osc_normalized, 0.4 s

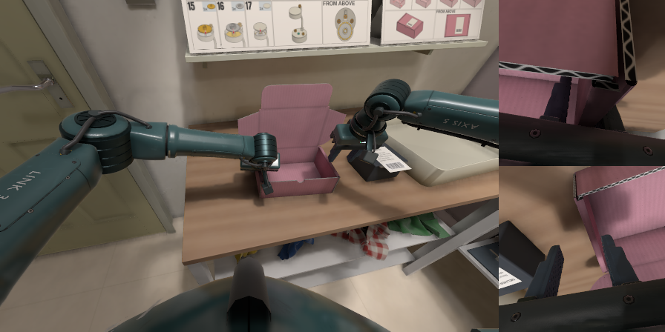R 524 -268 116, 30 -1 -95, 0 100 -1, 45. L 566 -28 28, 55 2 -83, 1 100 4, 24. Base. Head 0 43. Camera 112 0 465, 73 0 -68, 0 -100 0

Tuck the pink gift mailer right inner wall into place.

[-0.431, -0.442, 0.144, 0.017, 0.107, -0.345, -0.01, -0.002, -0.007, 0.025, -0.032, -0.002, 0.004, 0.75, 0.000, 0.000, 0.000, 0.000, 0.000]
